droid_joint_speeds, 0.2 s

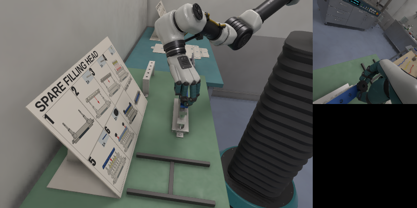R joints 44 25 66 56 -99 -65, 561 -333 135, 0 2 -100, 42 91 1, 23, tips 15 26 126, 24 64 127, 7 64 127, -10 40 66, -21 39 59. Torso joints 436. Base. Camera 1023 -122 470, -66 -46 -59, -60 79 6

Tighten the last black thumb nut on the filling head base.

[-0.03, 0.01, 0.04, 0.01, 0.02, 0.05, 0.91, 0.008, 0.071, -0.031, -0.004, -0.005, -0.013, -0.004, -0.003, -0.017, 0.000, -0.001, -0.009, 0.000, 0.003, -0.005, 0.000, 0.000, 0.000, 0.00]
